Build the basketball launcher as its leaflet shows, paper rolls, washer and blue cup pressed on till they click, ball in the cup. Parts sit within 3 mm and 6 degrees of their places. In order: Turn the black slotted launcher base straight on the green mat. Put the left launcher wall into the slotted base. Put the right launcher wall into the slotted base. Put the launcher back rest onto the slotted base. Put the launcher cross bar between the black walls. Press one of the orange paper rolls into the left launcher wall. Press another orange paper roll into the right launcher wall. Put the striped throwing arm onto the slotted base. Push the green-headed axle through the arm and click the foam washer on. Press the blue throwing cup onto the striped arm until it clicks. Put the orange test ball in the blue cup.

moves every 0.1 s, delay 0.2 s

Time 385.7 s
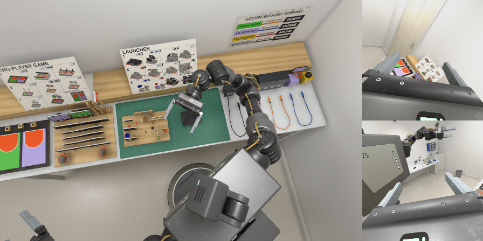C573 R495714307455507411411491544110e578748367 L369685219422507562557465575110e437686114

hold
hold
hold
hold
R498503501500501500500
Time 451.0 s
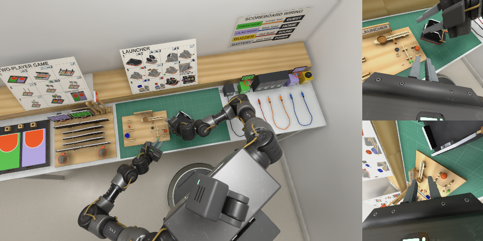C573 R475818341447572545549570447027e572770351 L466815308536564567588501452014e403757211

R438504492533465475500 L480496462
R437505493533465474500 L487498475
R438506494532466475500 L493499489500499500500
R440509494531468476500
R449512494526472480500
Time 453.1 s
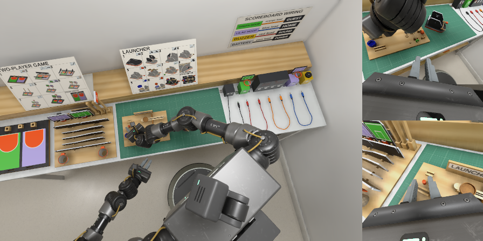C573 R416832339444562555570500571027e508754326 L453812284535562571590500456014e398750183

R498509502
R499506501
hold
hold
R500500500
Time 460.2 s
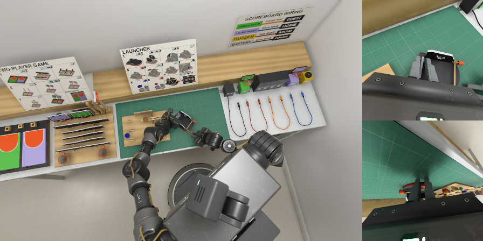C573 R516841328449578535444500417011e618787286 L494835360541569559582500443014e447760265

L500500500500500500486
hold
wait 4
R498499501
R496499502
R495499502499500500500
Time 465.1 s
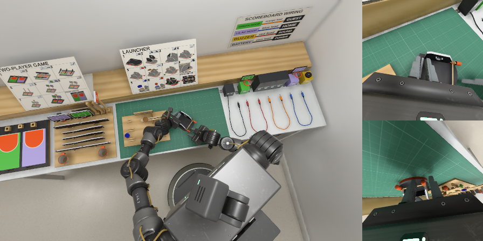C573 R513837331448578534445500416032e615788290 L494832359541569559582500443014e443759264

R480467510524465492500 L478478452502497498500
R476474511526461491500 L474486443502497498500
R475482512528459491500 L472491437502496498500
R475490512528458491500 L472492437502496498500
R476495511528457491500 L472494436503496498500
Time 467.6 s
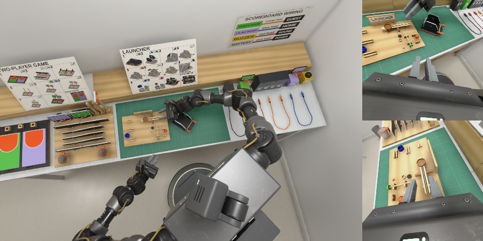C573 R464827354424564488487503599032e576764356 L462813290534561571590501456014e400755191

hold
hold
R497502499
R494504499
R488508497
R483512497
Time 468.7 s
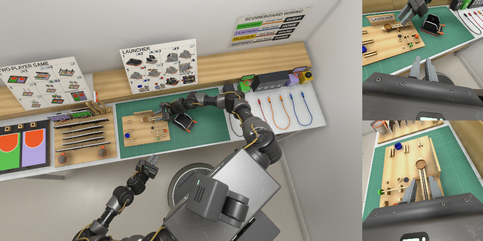C573 R456833353425565488485500599032e567767353 L462813290534561571590501456014e400755191

R499507500500500500500
hold
hold
hold
R500500499500500500468
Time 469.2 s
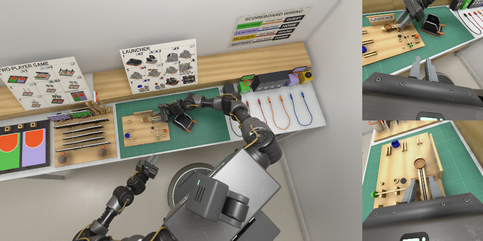C573 R454838353424564488485500599032e564768351 L463813290534561571590501456014e400755191

hold
hold
R500499500
hold
hold
hold
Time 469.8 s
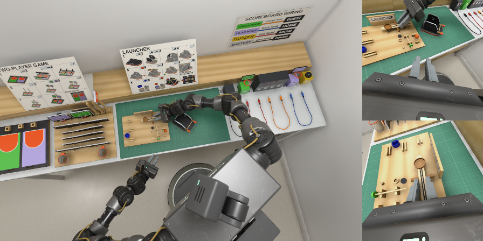C573 R454838353424564488485500599017e564768351 L463813290534561571590501456014e400755191

R500496500
R501491500
R503481500500502500500
R508472500499504499500
R517462499499508497500
R527456497499512496500
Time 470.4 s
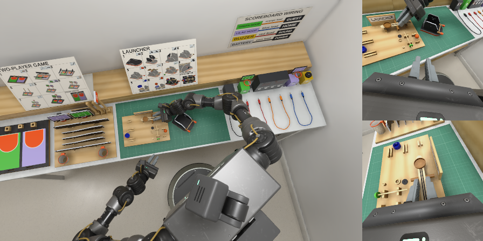C573 R455834353424564489485500599017e565767352 L463813290534561571590501456014e400755191

R540458496499517494500
R551466495498522492500
R561479495497527490500
R567492494497530490500
R566505494498530490500
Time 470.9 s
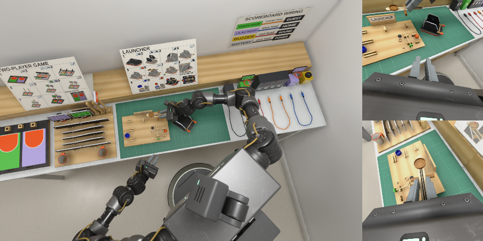C573 R469816352429570504508502600017e582762357 L463813290535561571590501456014e400755191

R561514494498528490500
R547520495498522492500
R533523496499515494500
R519521498500508496500
R509515499500504498500
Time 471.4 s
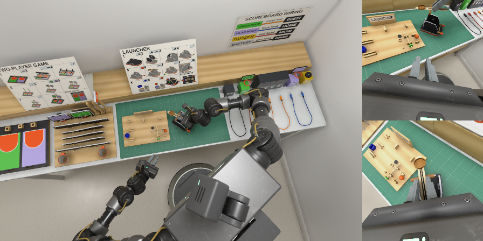C573 R497817349447580529550502587017e597762355 L463812290534561571590501456014e400755191

hold
R500503500
hold
hold
hold
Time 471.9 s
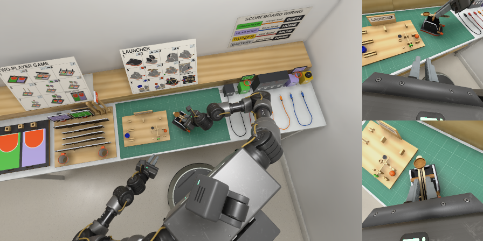C573 R502823349452582532557500582017e600764352 L463813290534561571590501456014e400755191

R500501500
R500503500
R500506499
R500507499501499500500
R500509500
R501510500
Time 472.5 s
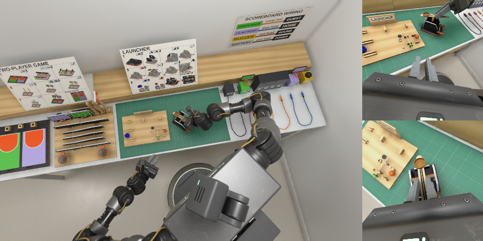C573 R502824349452582532557501582017e600764351 L463813290534561571590501456014e400755191

R500510500
R500509500
R500508500
R500506500
hold
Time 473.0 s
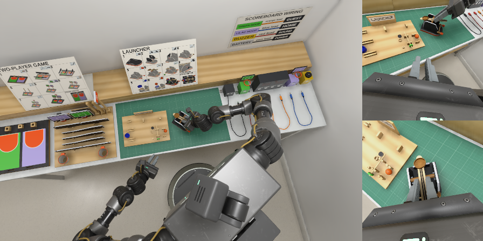C573 R502829349452581533556500583017e601766350 L463813290534561571590501456014e400755191

hold
hold
R500500500500500500511
hold
hold
hold
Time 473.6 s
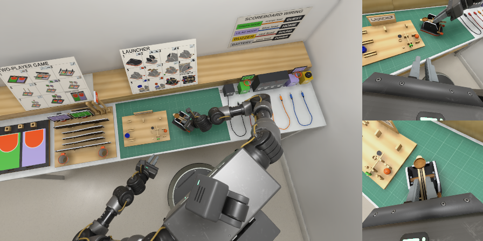C573 R502831349452581533556500583017e601766349 L463813290534561571590501456014e400755191

hold
hold
R500495499500500500495
R498490499
R491482497500501501500
R481478494501503501500
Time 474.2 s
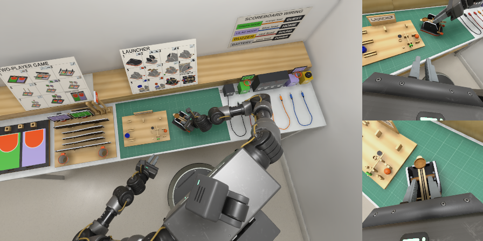C573 R502830348452581533556500583028e601766349 L463813290534561571590501456014e400755191

R465477488501504502500
R452481483502505503500
R441488480503507503500
R437496478503508503500
R437505478503507503500
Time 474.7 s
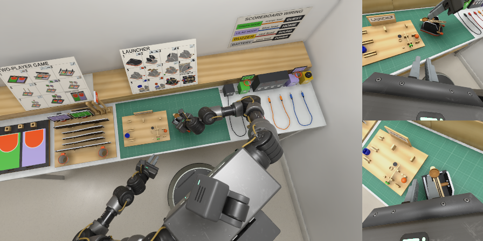C573 R488821344451579537560500580023e589770349 L463813290534561571590501456014e400755191

R443512480503506503500
R454518485503505503500
R465521488502504503500
R479519492
R489514495500501501500
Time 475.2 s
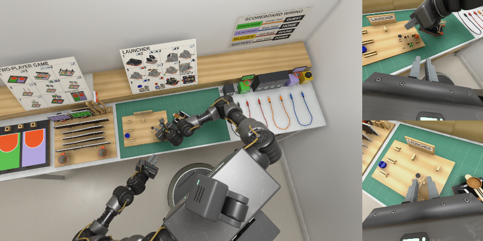C573 R461825335452575546569500573023e556770348 L462813290534561571590501456014e400755191

R496508498
hold
hold
hold
R499502502
R496504504
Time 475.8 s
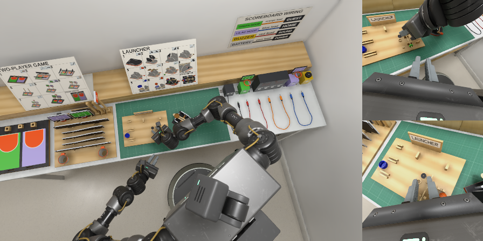C573 R457830333452574547570500572023e547768346 L463813290534561571590501456014e400755191

R492509509
R488512512
R488515513
R489514510
R493514507
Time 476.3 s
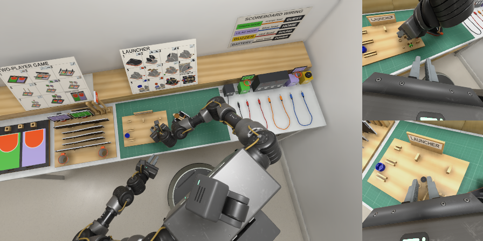C573 R454834337452574547570500572023e546768346 L463813290534561571590501456014e400755191

R496512505
R498510502
R498506501
R499503500
R500501500
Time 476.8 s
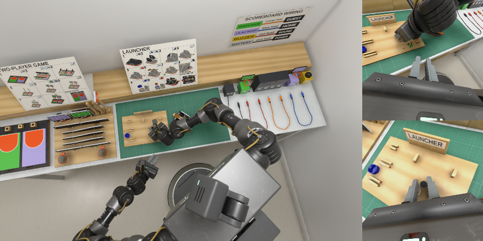C573 R451839339452574547570500572023e543768344 L463813290534561571590501456014e400755191

hold
hold
R501500500500501500496
hold
R500500500500500500496
R500500500500500500496
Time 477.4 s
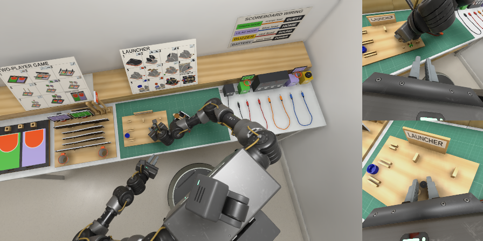C573 R451840340452574547570500571019e542768343 L463813290534561571590501456014e400755191

hold
R500500500500500500496
R500500500500500500505
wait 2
R500496500 L500500500500500500518
R501490500499500500500
R503479502497500502500
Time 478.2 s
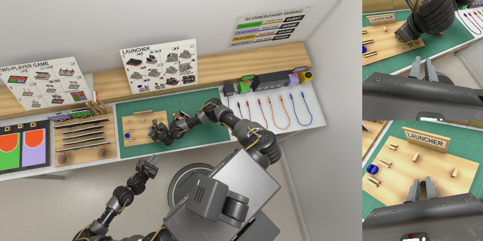C573 R451840340452574547570500571017e542768343 L463813290534561571590501456014e400755191

R508469504494502504500
R517461508489504508500
R526458512482506512500
R536462518475508518500
R544470522470510522500
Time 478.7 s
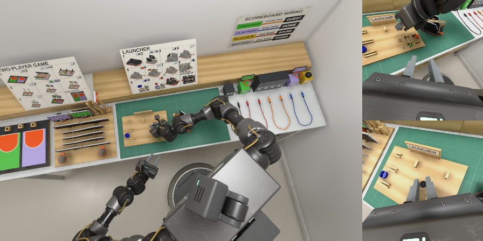C573 R455828341449575541572512568017e550769347 L462813290535561571590500456032e400755191

R551481525465511524500
R554489526462511523500 L501500501
R556496526459510518500 L500503504499497500500
R557501526456509513500 L500506509498493500500
R556507525455507507500 L501512518495485500500
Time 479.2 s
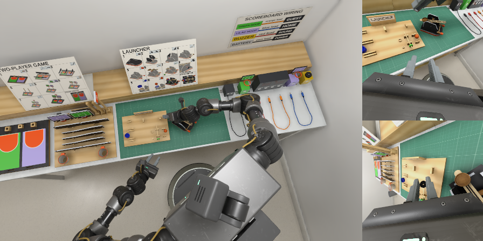C573 R476817352428568513568564536017e587769351 L463813290534561571590501456032e400755191

R554513524455506504500 L502517526493478501500
R548521521460504501500 L503522532492472501500
R542529518465503500500 L503525534491469502500
R532533514473502500500 L503526530492472501500e536531539
R524534510480502500500 L502524524493477501500
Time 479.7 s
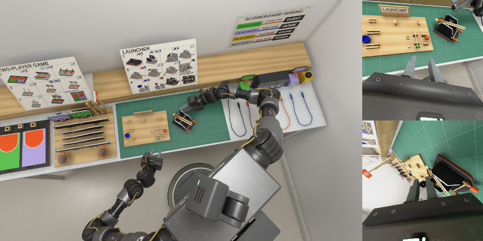C573 R501822362422558477562575478017e608758354 L463820300512568572599498485032e407764200

R515527507487501500500 L500520516495484501500
R509518503493500500500 L500514509497490501500
R504508501497500500500 L500507504499495501500
R501503500 L500503501
hold
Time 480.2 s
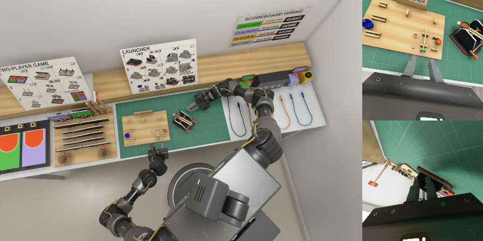C573 R510835366421550464561567458017e602761354 L464829310491575566599500515032e420775213

hold
R500500500
L500501502
L500503504
L499506509
L498510514
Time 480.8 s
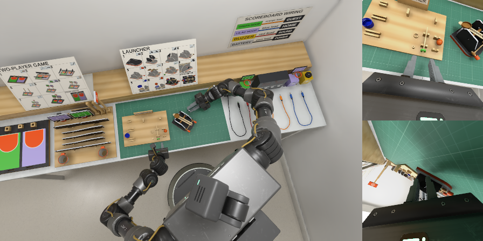C573 R510835366421550464561567458017e601761354 L464830310490574566599500515032e421775214

L497514518
L497516517499501500500
L498515513
L498513508
L499510505
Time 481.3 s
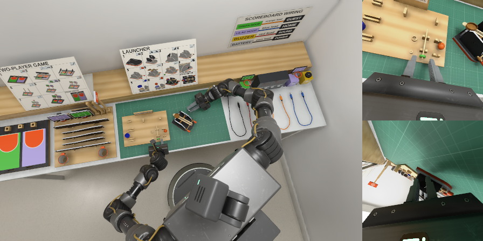C573 R510835367421550464561567458017e601761354 L463836317490575566599500515032e424776219

L500508502
L500505501
hold
hold
hold
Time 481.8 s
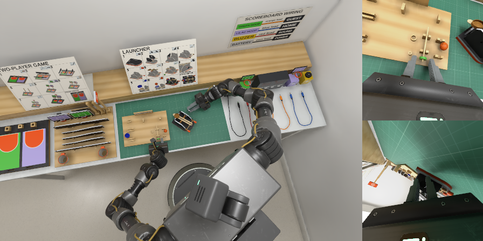C573 R510835366421550464561567458017e601761354 L463840319490575565599500514032e426777221

L500500500500500500468
hold
hold
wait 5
L500496499
R500500500 L500492499
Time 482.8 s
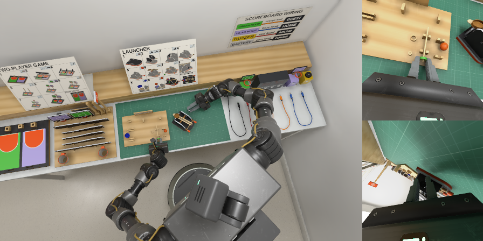C573 R510835366421550464561567458017e601761354 L463840319490575565599500514017e426777221

L502484500501503500500
L506478501501507500500
L512475502500515500500
L519478503499523500500
L526487503499532500500
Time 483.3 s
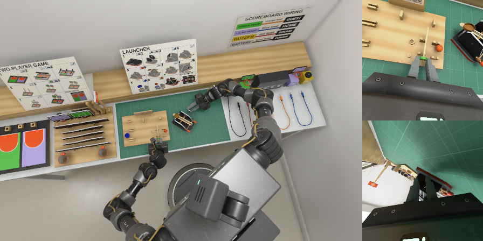C573 R510835366421550464561567458017e601761354 L464834319494574567600500509017e424776220

L530497503500537500500
L529508501499536499500
L525514500499531499500
L518514500499523499500
L512512500500515500500
